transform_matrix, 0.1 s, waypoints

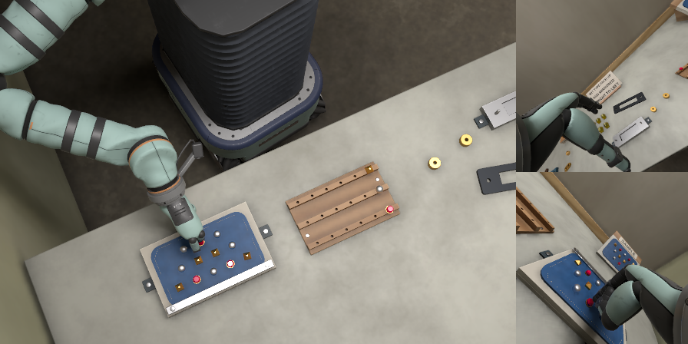R 486 -368 46, 24 -4 -97, 96 -13 24, 0, tips 18 37 67, 14 40 105, 5 37 63. L 496 264 295, 0 0 -100, -100 0 0, 81, tips 13 10 103, 18 -89 104, 3 -90 105. Base. Camera 702 -375 1265, -21 13 -97, 54 84 0
right matrix: 0.135 0.962 0.238 0.486 0.991 -0.131 -0.035 -0.368 -0.003 0.240 -0.971 0.046; gripper: 0.000; thumb: 0.018 0.037 0.067; index: 0.014 0.040 0.105; middle: 0.005 0.037 0.063
left matrix: 0.001 -1.000 -0.003 0.496 -1.000 -0.001 0.000 0.264 0.000 0.003 -1.000 0.295; gripper: 0.081; thumb: 0.013 0.010 0.103; index: 0.018 -0.089 0.104; middle: 0.003 -0.090 0.105
base: 0.000 0.000 0.000

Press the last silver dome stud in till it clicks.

right matrix: 0.135 0.962 0.238 0.487 0.991 -0.130 -0.036 -0.351 -0.004 0.241 -0.971 0.050; index: 0.014 0.041 0.105; middle: 0.005 0.037 0.062
left matrix: 0.001 -1.000 -0.001 0.494 -1.000 -0.001 -0.001 0.264 0.001 0.001 -1.000 0.295
